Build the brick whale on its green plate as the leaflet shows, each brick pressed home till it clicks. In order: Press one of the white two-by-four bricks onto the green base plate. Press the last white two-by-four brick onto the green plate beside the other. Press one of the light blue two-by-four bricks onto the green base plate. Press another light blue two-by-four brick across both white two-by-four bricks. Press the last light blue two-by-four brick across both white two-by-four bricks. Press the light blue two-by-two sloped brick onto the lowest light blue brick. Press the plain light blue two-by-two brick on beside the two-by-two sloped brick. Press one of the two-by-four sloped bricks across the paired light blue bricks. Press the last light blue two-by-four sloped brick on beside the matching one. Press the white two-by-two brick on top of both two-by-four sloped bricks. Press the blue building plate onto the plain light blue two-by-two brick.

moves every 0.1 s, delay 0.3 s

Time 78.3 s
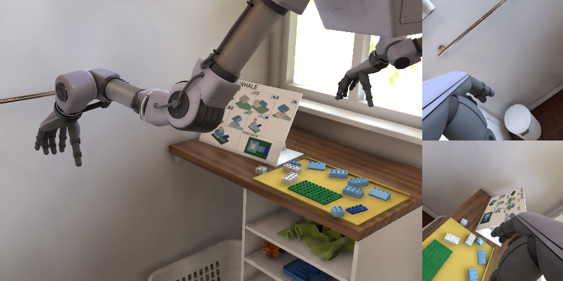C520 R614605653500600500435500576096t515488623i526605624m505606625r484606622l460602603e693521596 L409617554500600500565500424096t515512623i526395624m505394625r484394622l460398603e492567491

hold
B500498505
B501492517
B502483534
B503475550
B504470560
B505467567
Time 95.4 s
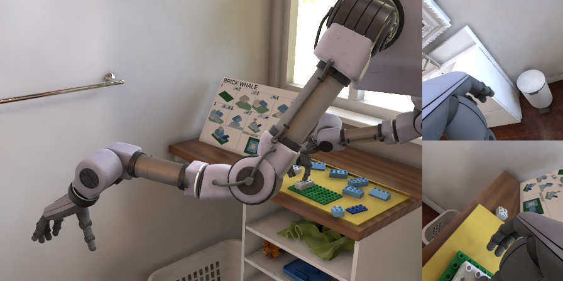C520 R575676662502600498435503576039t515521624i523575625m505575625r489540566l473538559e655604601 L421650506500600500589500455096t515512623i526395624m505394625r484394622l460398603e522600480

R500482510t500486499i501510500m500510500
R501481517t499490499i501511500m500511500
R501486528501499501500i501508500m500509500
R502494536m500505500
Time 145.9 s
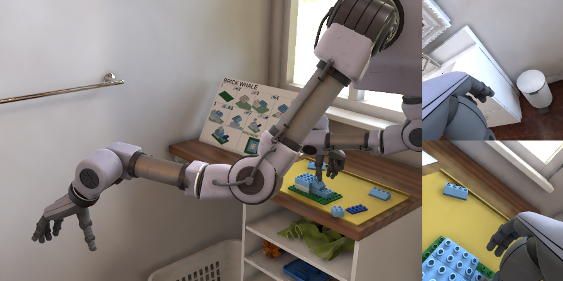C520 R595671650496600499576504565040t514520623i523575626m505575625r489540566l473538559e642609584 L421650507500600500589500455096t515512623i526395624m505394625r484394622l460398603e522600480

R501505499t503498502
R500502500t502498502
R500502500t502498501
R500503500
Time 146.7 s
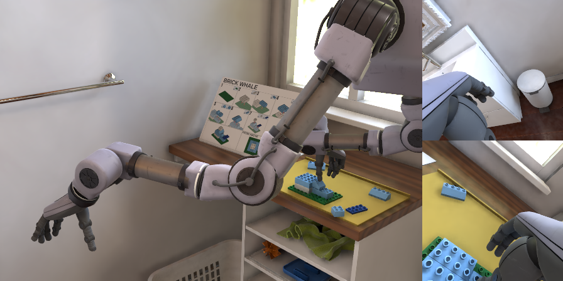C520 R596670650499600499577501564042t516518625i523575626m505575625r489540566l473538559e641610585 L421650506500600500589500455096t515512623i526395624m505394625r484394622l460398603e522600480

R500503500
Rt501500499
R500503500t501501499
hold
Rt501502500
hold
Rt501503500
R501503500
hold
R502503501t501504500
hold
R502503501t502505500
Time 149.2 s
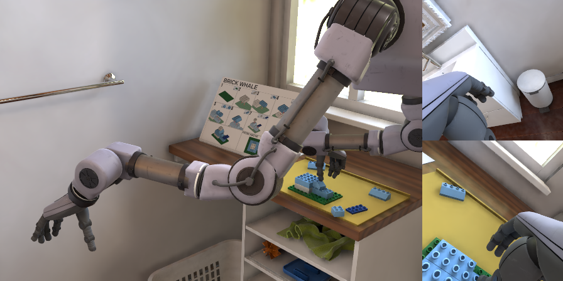C520 R596671650500600500577501564038t516522624i523575626m505575625r489540566l473538559e642610586 L421650506500600500589500455096t515512623i526395624m505394625r484394622l460398603e522600480

R500508496t500497501
R501511495500500499500
R501514495t501495501
R502514495t501495501
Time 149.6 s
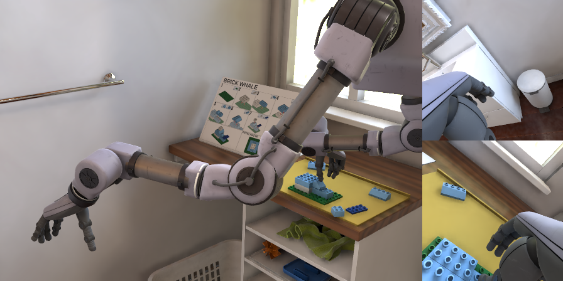C520 R596671650499600500577501564037t515523624i523575626m505575625r489540566l473538559e641610585 L421650506500600500589500455096t515512623i526395624m505394625r484394622l460398603e522600480

hold
Rt501493502
hold
R502512496t501492502
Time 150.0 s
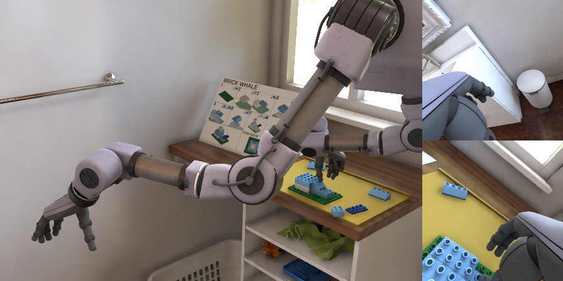C520 R595672650498600500576502564037t515523623i523575626m505575625r489540566l473538559e641609584 L421650506500600500589500455096t515512623i526395624m505394625r484394622l460398603e522600480

R500504498t501491502
R499496500t501489502i500501499m500502500
R498488500501499498500t500489502i500501500
R498483499501496498500t500496500
R500483495500490499500t500502499i500501500
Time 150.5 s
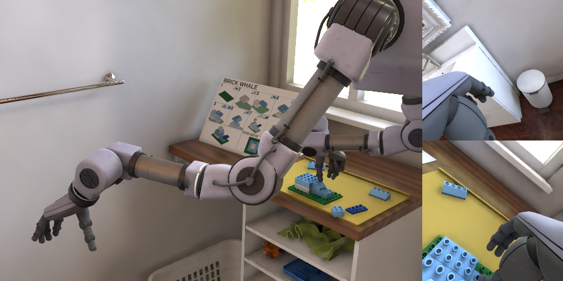C520 R596671649499600499577502564041t516519624i523575626m505575625r489540566l473538559e641610585 L421650506500600500589500455096t515512623i526395624m505394625r484394622l460398603e522600480

R501486490500483500500t499505499
R501491486500476500500t499505499
R501498484501471500500
R500500483501469500500
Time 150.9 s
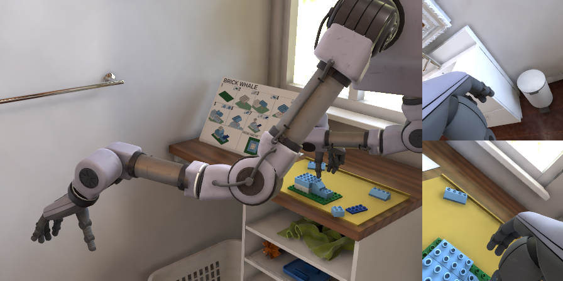C520 R595665648500600500569500572048t516513625i523576625m505577625r489540566l473538559e644608581 L421650506500600500589500455096t515512623i526395624m505394625r484394622l460398603e522600480

R501500482500468500500
R501500482500467501500
R501501482500467501500
R501501482500468501500
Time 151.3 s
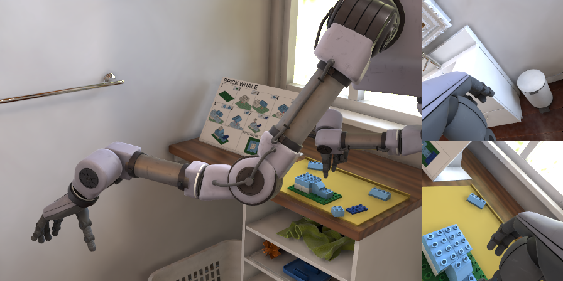C520 R596663641501600500534500594044t515517624i523576625m505577625r489540566l473538559e654602569 L421650506500600500589500455096t515512623i526395624m505394625r484394622l460398603e522600480

R500500482500468501500
R501500482500468501500
R501500482499468501500
R501501482499467500500
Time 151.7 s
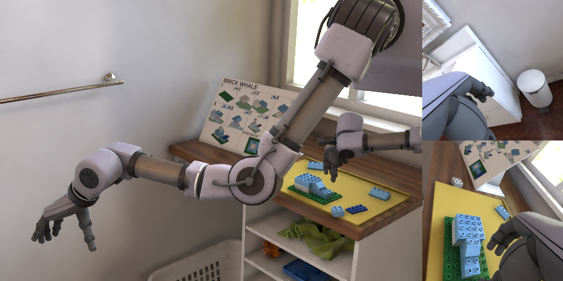C520 R596663634501600501485500599044t515517624i523576625m505577625r489540566l473538559e665593563 L421650506500600500589500455096t515512623i526395624m505394625r484394622l460398603e522600480

R500501483500467501500
R500500482500467501500
R501500482499467501500
R500500482499468500500
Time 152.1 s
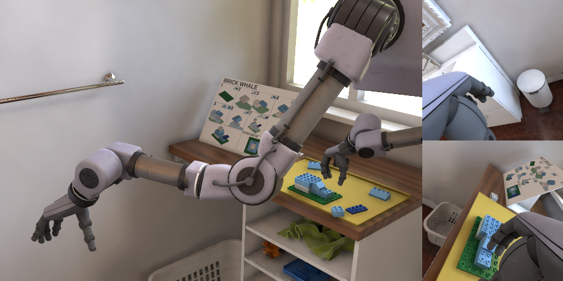C520 R597663626501600501442500581044t515517624i523576625m505577625r489540566l473538559e674586563 L421650506500600500589500455096t515512623i526395624m505394625r484394622l460398603e522600480

R500501483499468500500
R500503482499467500500
R501507483499468500500
R500515484499471501500
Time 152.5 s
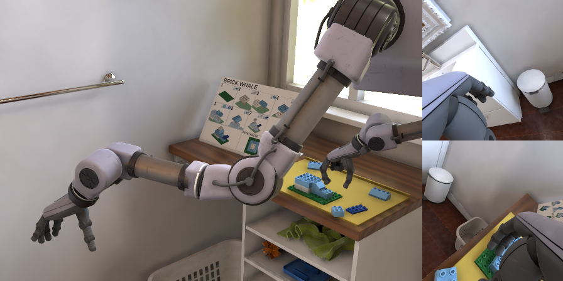C520 R597663618500600501411500545044t515517624i523576625m505577625r489540566l473538559e681581569 L421650506500600500589500455096t515512623i526395624m505394625r484394622l460398603e522600480

R500522486498476501500
R500522490498483500500
R500516494499489500500
R500508497
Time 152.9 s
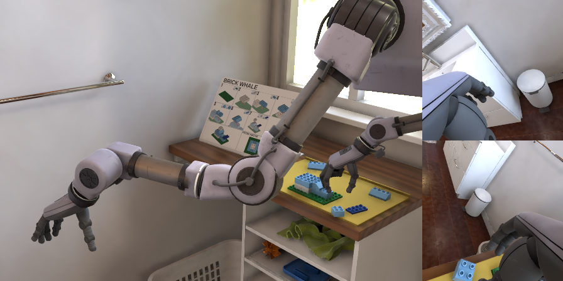C520 R598668612499600501400499502044t515517624i523576625m505577625r489540566l473538559e683581578 L421650506500600500589500455096t515512623i526395624m505394625r484394622l460398603e522600480

hold
hold
hold
R500506500
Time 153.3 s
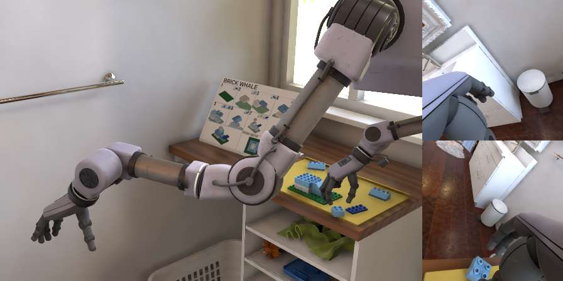C520 R598674609499600501401499488044t515517624i523576625m505577625r489540566l473538559e682583580 L421650506500600500589500455096t515512623i526395624m505394625r484394622l460398603e522600480

R500513499t500501500i500499500m500498500
R499516499t500504500i500495500m500495500
R500516500
R500512501t500504500i500495500m500495500
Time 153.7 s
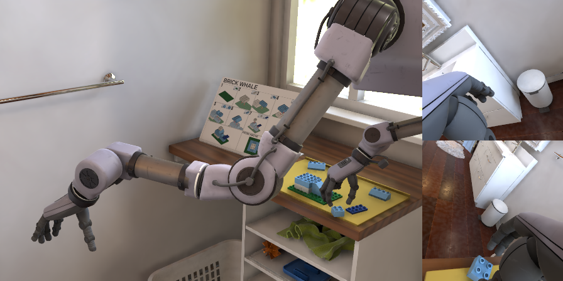C520 R598676609499600500401499489044t515517624i523576625m505576625r489540566l473538559e681585580 L421650506500600500589500455096t515512623i526395624m505394625r484394622l460398603e522600480

R500507500t500504500i500496500m500495500
R500504499i500496500m500495500
Rt500504500i500496500m500495500
Rt500504500i500496500m500498500
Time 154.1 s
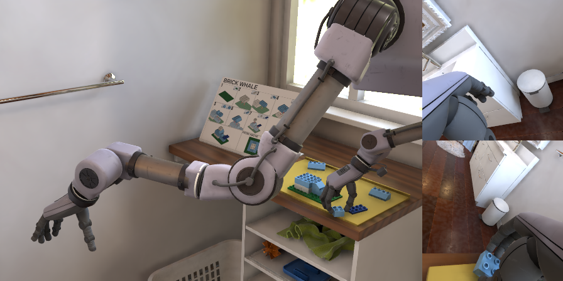C520 R598681609499600500401499489033t515522624i523570625m505570625r489540566l473538559e678587579 L421650506500600500589500455096t515512623i526395624m505394625r484394622l460398603e522600480

R500499501t500499500i500500501m500499500
R500494503500499499500t501511498i500495499m500494498r500500499l500500499
R500487507500496499500t502524493i499489496m500488495r500500497l500500497
R500476516500491500500t503533488i499484494m500485493
R500468527500485500500t503531489i499485495r500500497
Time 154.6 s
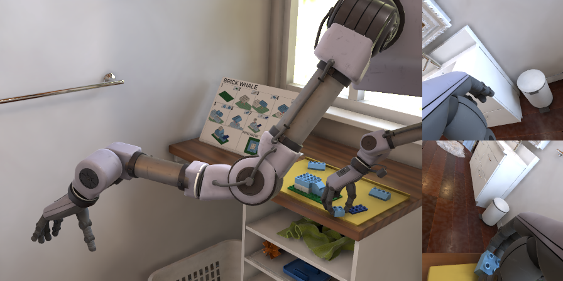C520 R598681609500600500401500488029t515523624i522567626m505567626r489540565l473538559e678587580 L421650506500600500589500455096t515512623i526395624m505394625r484394622l460398603e522600480

R500470539500478500500t504532488i499484495m500484493r500500497l500500498
R498477547499474500500l500500498
R497487546499474500500r500500497l500500498
R498496538500479500500r500501497l500501498
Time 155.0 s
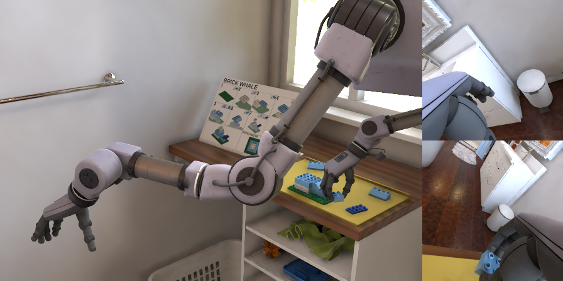C520 R597669620500600500405500467026t515526624i522566625m505566625r489540562l473538556e684579605 L421650506500600500589500455096t515512623i526395624m505394625r484394622l460398603e522600480

R499502526500485500500
R500505516500491500500m500484494r500501498l500501498
R500504507500496500500
hold
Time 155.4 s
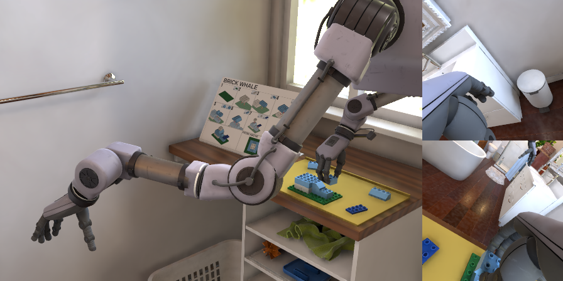C520 R596666636500600500420500439026t515526624i522566625m505566625r488541558l473539553e676571634 L421650506500600500589500455096t515512623i526395624m505394625r484394622l460398603e522600480

R500500500r500501499l500501499
R500500500500500500500
hold
hold
R500504500499499501500
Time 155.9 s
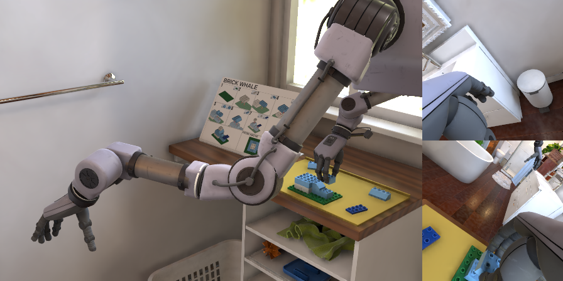C520 R596667638500600500423500436026t515526624i522567625m505566625r488543556l472540551e675572634 L421650506500600500589500455096t515512623i526395624m505394625r484394622l460398603e522600480

R500509499499498501500
R500513499
R499514500
R498510501
R497507500
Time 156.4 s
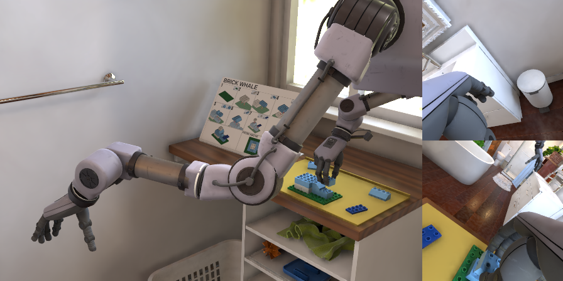C520 R596671638499600499424499435026t515526624i522567625m505566625r488543556l472540551e674576632 L421650506500600500589500455096t515512623i526395624m505394625r484394622l460398603e522600480

R497504500
R498503499
R500504499
R501506499
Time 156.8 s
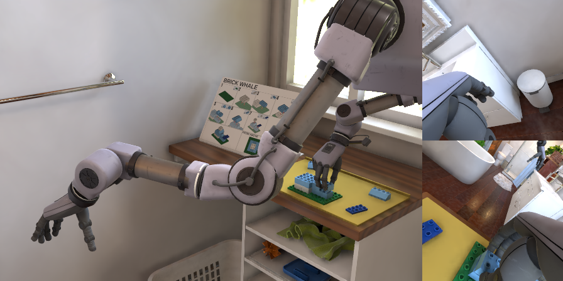C520 R595674638499600499424499435026t515526624i522567625m505566625r488543556l472540551e672581628 L421650506500600500589500455096t515512623i526395624m505394625r484394622l460398603e522600480

R502508499
R503510498
R503508498500500500500
hold
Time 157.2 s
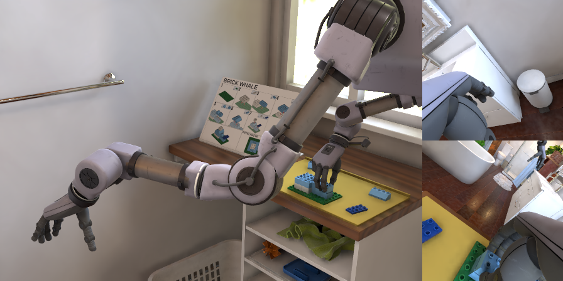C520 R595676638499600499424499435025t515526624i522566625m505566625r488543556l472540551e672582627 L421650506500600500589500455096t515512623i526395624m505394625r484394622l460398603e522600480

hold
R501504499t503524493i499488497m500488496
R500501500t501508498i500496499m500496499
Rt500499500i500501500m500501500
hold
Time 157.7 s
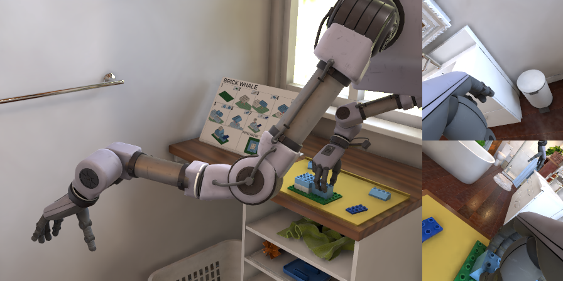C520 R594676638498600500424498435025t515526624i522566625m505566625r488543556l472540551e672582626 L421650506500600500589500455096t515512623i526395624m505394625r484394622l460398603e522600480

R500501500i500501500
Rt500500499m500501500
Rt500498500i500503500m500503500
R500498500t500494500i501507500m500507500r500499503l500499502
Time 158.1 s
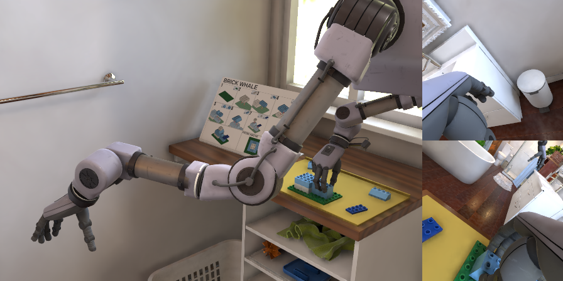C520 R594676638499600500424499435030t515523624i522568625m505568625r488543556l472540551e671582627 L421650506500600500589500455096t515512623i526395624m505394625r484394622l460398603e522600480

R500492500i501507500r500499505l500499504
R501486500500499499500t500498500i500502500m500502500r500499505l500499504
R503478500501497499500t500498500i500503500m500503500r500499505l500499505
R506474501501494499500t500495500i501506500m500506500r500499505l500499504
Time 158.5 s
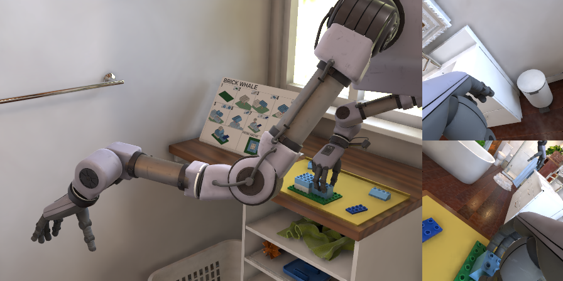C520 R594674638499600500424499435040t515519624i523574625m505574625r488542559l473539553e672581628 L421650506500600500589500455096t515512623i526395624m505394625r484394622l460398603e522600480

R513480501500488500500t500492500i501509500m500509500r500499504l500499503
R518490501499481500500t501489500i501511500m500511500
R524497500499475500500t501489500i501511500m500511500
R529500501499470500500t500490500i501509500m500509500l500500501
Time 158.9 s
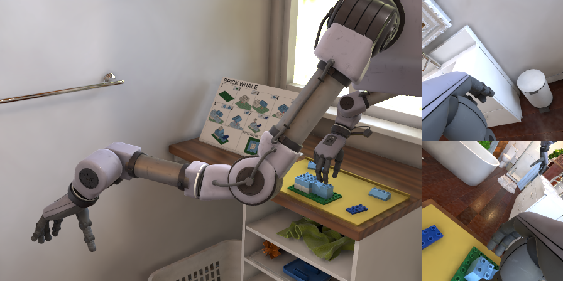C520 R597665638500600501431500428051t514514624i524580625m505580625r489540565l473538558e674568639 L421650506500600500589500455096t515512623i526395624m505394625r484394622l460398603e522600480

R532500502500468500500
R532500502500468500500
R531500502500469499500m500501500
R532500502500468499500
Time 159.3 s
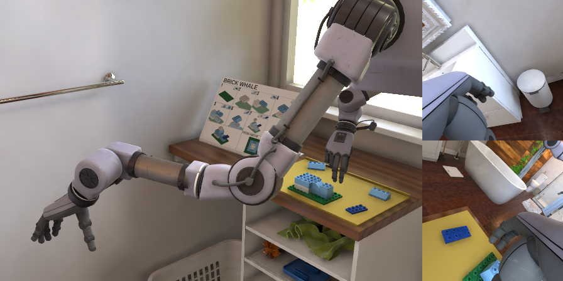C520 R609664639499600500466500406074t515502624i525592625m505591625r489540566l473538560e672563645 L421650506500600500589500455096t515512623i526395624m505394625r484394622l460398603e522600480

R531500502500469499500
R532501501500468499500
R532503501500468499500
R532506501500469499500
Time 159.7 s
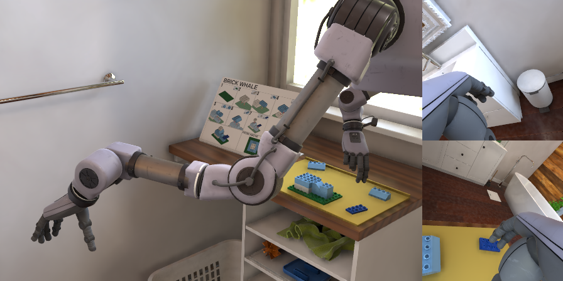C520 R622664640499600500512500401076t515501624i525592625m505592625r489540566l473538560e673562645 L421650506500600500589500455096t515512623i526395624m505394625r484394622l460398603e522600480

R528514502500472500500
R523521501501477500500
R515520500501484499500
R510515500501490499500
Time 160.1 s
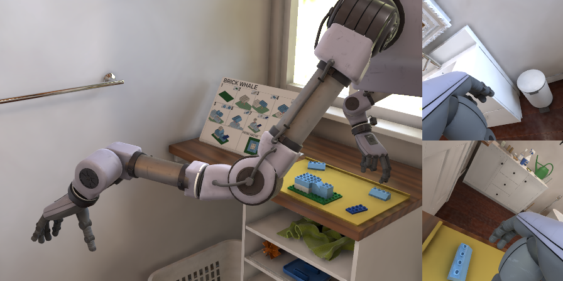C520 R636667642499600499554500416076t515501624i525592625m505592625r489540566l473538560e676568637 L421650506500600500589500455096t515512623i526395624m505394625r484394622l460398603e522600480

R504508500
R501503500
hold
hold
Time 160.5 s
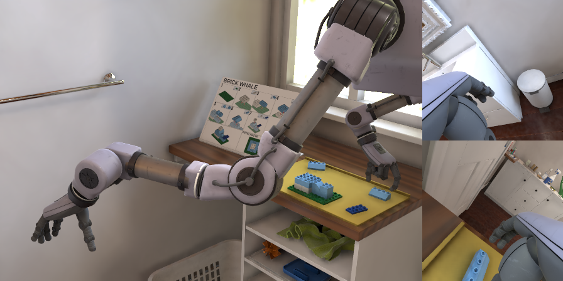C520 R640673642500600499568500426076t515501624i525592625m505592625r489540566l473538560e676577627 L421650506500600500589500455096t515512623i526395624m505394625r484394622l460398603e522600480

R500506500
R500512500t500504500i500498500m500498500
R499517499t500507500i499494500m500495500
R500517500
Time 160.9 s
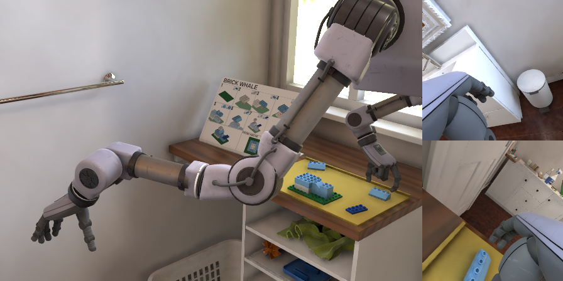C520 R640674642500600500567500426076t515501624i525592625m505592625r489540566l473538560e676578626 L421650506500600500589500455096t515512623i526395624m505394625r484394622l460398603e522600480

R500514500t500506500i499494500m500495500
R500509500t500506500i499495500m500495500
R500504500t500506500i499495500m500495500
Rt500501500i500499500m500499500
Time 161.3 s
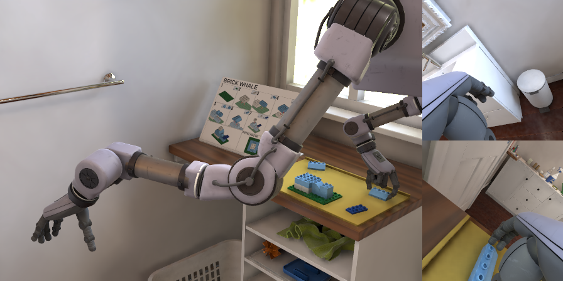C520 R640681642500600500567500426064t515508624i524586625m505587625r489540566l473538560e672585620 L421650506500600500589500455096t515512623i526395624m505394625r484394622l460398603e522600480

Rt501513500i500494500m500495499r500500499l500500499
R499499500t502526497i499488499m500489498r500500497l500500497
R496494501500503500500t503535493i499483498m500484496
R491486503500507500500i499482498r500500497
R483474507500514500500t503534492i499481498m500482496r500500497l500500498
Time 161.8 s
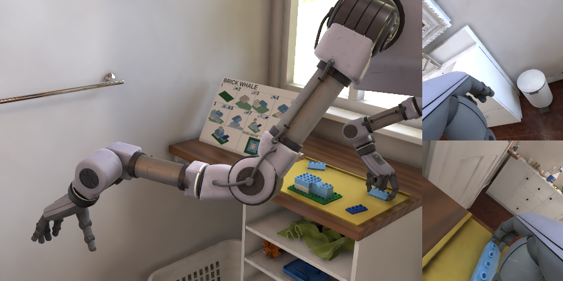C520 R640682642500600500567500426060t515510624i524584625m505585625r489540565l473538559e672586619 L421650506500600500589500455096t515512623i526395624m505394625r484394622l460398603e522600480

R475465508500520500500l500500498
R468469510499526500500r500500497l500500498
R463479510499530500500r500501497l500500498
R458489511499532500500
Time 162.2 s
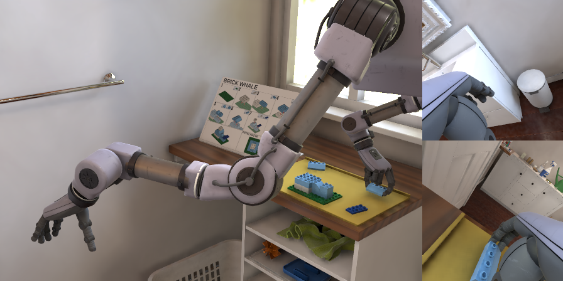C520 R635674643500600501556501417058t515512624i524584625m505584625r489540561l473538556e673577631 L421650506500600500589500455096t515512623i526395624m505394625r484394622l460398603e522600480

R458496512499532501500r500501498l500501498
R460500512500532501500
R461501512500532500500
R459501511500532501500r500501499l500501498
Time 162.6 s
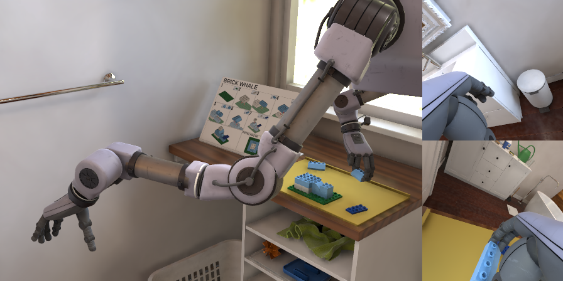C520 R618666647501600500515500401058t515512624i524584625m505584625r488541558l473538554e668572642 L421650506500600500589500455096t515512623i526395624m505394625r484394622l460398603e522600480

R460500511500531501500
R460500512500532501500
R461500512500531500500
R464500510500528500500
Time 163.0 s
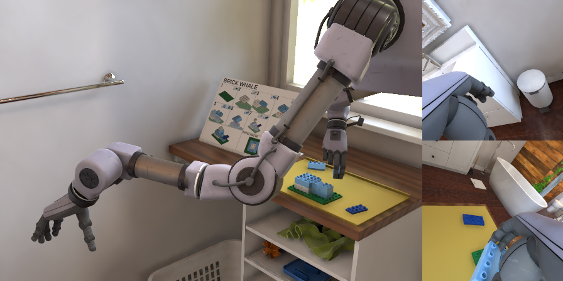C520 R601666651500600500469500405058t515512624i524584625m505584625r488542557l472539552e664576642 L421650506500600500589500455096t515512623i526395624m505394625r484394622l460398603e522600480

R470501508501523501500
R479502506501517501500
R487503504501510501500
R494502502501505500500
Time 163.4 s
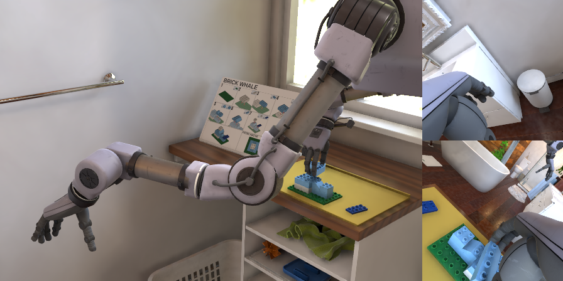C520 R585666655501600499432500426058t515512624i524584625m505584625r488542556l472539551e661582639 L421650506500600500589500455096t515512623i526395624m505394625r484394622l460398603e522600480

hold
R500500500500500500500
hold
R500501500
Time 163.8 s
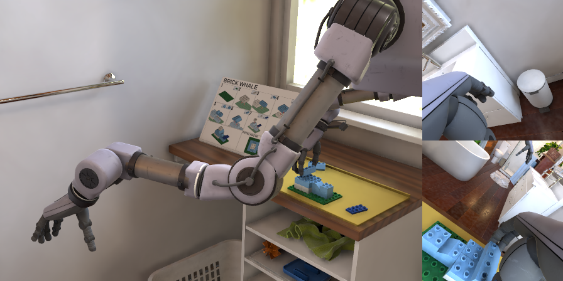C520 R580667657500600500423500436058t515512624i524584625m505584625r488542556l472539551e660584638 L421650506500600500589500455096t515512623i526395624m505394625r484394622l460398603e522600480

R501503500
R501505500499500499500
R499505500
R497505500
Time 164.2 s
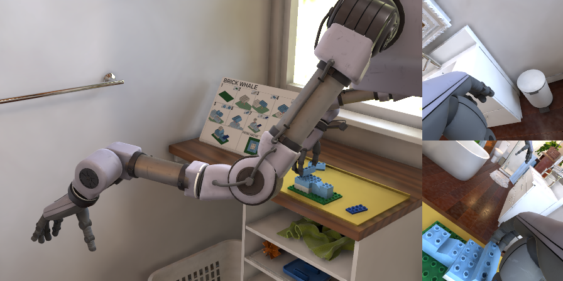C520 R580667657500600500423500436058t515512624i524584625m505584625r488542556l472539551e660584637 L421650506500600500589500455096t515512623i526395624m505394625r484394622l460398603e522600480

R497504501
R498503500
R499501500
R500500500500499500500
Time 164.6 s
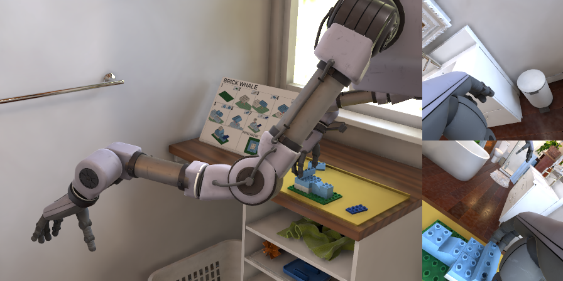C520 R580670657501600499423500436058t515512624i524584625m505584625r488542556l472539551e657587636 L421650506500600500589500455096t515512623i526395624m505394625r484394622l460398603e522600480

R501501500
R502501500500501500500
R502501499500502500500
R501501499500502500500
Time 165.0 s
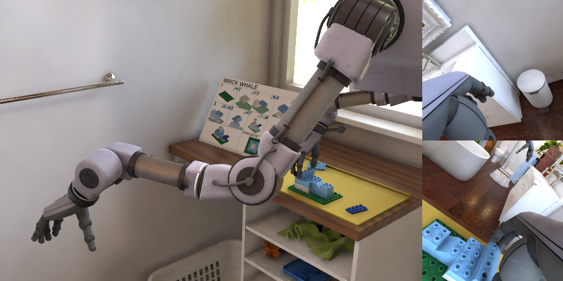C520 R579670657501600499423500436058t515512624i524584625m505584625r488542556l472539551e657587636 L421650506500600500589500455096t515512623i526395624m505394625r484394622l460398603e522600480

R501502499500500500500
R500502500
R500503500500499499500
R500505500
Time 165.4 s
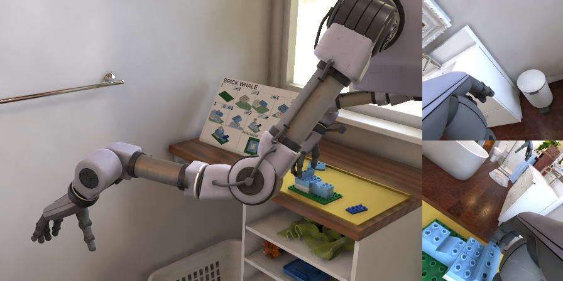C520 R580670657501600499422500437058t514512624i524584625m505584625r488542556l472539551e658587635 L421650506500600500589500455096t515512623i526395624m505394625r484394622l460398603e522600480

hold
R501504499
hold
hold
